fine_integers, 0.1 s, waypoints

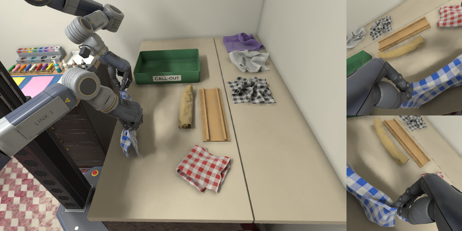R 405 -128 140, -21 5 -98, 91 38 -18, 0, tips 14 40 125, 24 50 126, 6 51 125, -10 43 56, -22 42 51. L 347 58 160, -8 -14 -99, -98 -17 11, 0, tips 15 -40 125, 23 -46 124, 7 -52 126, -10 -43 56, -22 -42 50. Base. Camera 602 -599 641, -8 71 -70, 100 4 -7
40497,-12787,14027,-16357,-24407,1156,0,1374,3967,12495,2383,5000,12562,582,5084,12495,-1008,4280,5560,-2188,4196,5081,34696,5765,15980,22821,-19139,410,0,1516,-3992,12484,2286,-4636,12440,726,-5239,12553,-979,-4282,5567,-2181,-4180,5043,0,0,0

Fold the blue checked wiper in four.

41277,-12467,13375,-16599,-24417,732,0,1721,5969,11763,2070,3955,12210,545,4312,12106,-970,4123,5690,-2109,4084,5229,33468,5521,15545,22835,-19088,330,0,1648,-5899,11770,2090,-4008,12167,569,-4288,12107,-988,-4301,5537,-2146,-4182,5045,4,10,1
